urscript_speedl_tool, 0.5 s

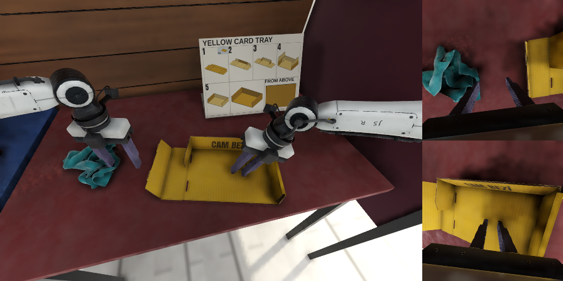R 90 474 291, -39 92 3, 92 39 -4, 27. L -269 443 300, 0 100 0, 100 0 -5, 75. Base. Head 0 49. Camera 495, 0 75 66, 100 0 0

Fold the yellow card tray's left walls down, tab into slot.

speedl(in_tool([0.000, 0.000, 0.000, 0.00, 0.00, 0.00]), a=5) # right
rq_move(198) # right
speedl(in_tool([-0.006, 0.060, 0.079, 0.00, 0.00, -0.03]), a=5) # left
rq_move(112) # left
set_base([0.000, 0.000, 0.000])
set_head([0.00, 0.00])
